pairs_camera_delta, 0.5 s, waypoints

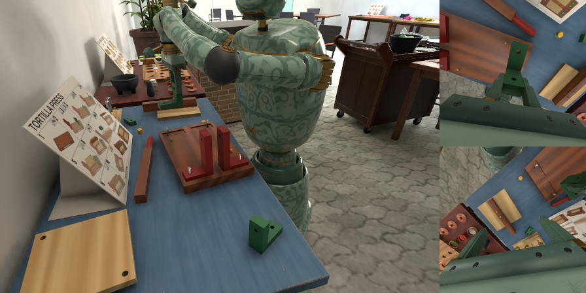R -175 -416 1006, 3 86 51, -10 51 -85, 110. L -151 -203 885, 4 86 51, -47 -43 77, 35. Base. Camera 483, -3 -86 -51

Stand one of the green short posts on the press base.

R: position x=+0 y=+0 z=+0 | L: position x=+2 y=+59 z=+57 rotation rx=+0.6 ry=+4.0 rz=+3.0 grip=-10 | base forward=+0 left=+0 turn_left=+0.0
